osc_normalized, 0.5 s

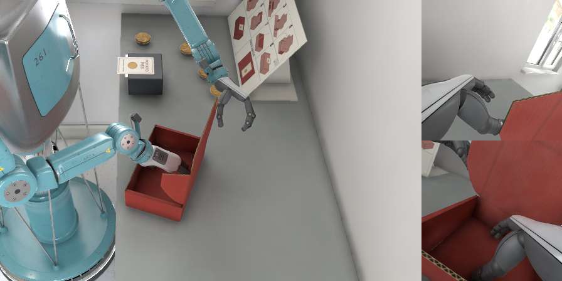R 420 0 799, 6 25 -97, 100 -8 4, 83, tips 15 -2 124, 21 96 125, 4 94 125. L 566 133 902, 9 -84 -53, -99 -11 0, 52, tips 15 -13 125, 21 -81 125, 4 -81 125. Base. Camera 568 -756 1956, -4 61 -79, 97 20 11

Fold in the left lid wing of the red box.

[0.000, 0.000, -0.022, 0.000, 0.000, 0.000, -0.85, 0.000, 0.000, 0.000, 0.000, 0.000, 0.000, 0.000, 0.013, 0.000, -0.240, 0.019, 0.000, 0.000, 0.000, 0.000, -0.10, 0.000, 0.000, 0.000, 0.000, 0.000, 0.000, 0.000, 0.000, 0.000, 0.000, 0.000, 0.000]
